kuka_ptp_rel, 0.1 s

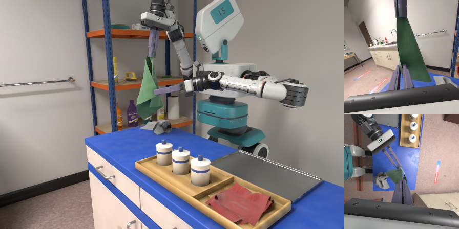R joints 148 -6 -127 38 -30 105 131, 486 -25 397, 19 1 -98, 98 -7 19, 2. L joints 87 59 -79 132 -137 30 47, 494 23 236, 63 -75 -21, -77 -63 -9, 9. Torso joints 219. Base. Camera 1114 934 404, -59 -77 -24, -79 61 -1

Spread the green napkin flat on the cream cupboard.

R: GRIP(0.0)
L: GRIP(0.2)
